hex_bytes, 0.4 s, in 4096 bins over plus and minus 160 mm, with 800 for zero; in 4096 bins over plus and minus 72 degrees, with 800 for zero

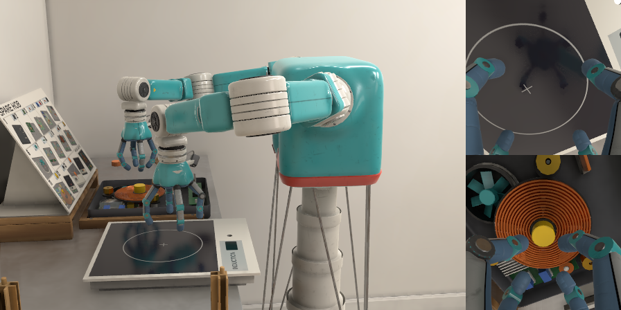R -268 370 1396, 1 100 0, 41 -1 -91, 42, tips 0 -28 123, 28 0 123, 0 28 123, -28 0 123. L -128 395 1051, 1 100 1, 95 -1 31, 95, tips 0 54 123, 54 0 123, 0 -54 123, -54 0 123. Base. Camera 1296, 0 24 97, 100 0 0

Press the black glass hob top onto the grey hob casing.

8048017FD800800800AA980080080080080080080080080080080080080280B8048008008003EC8008008008008008008008008008008008007A17D485C
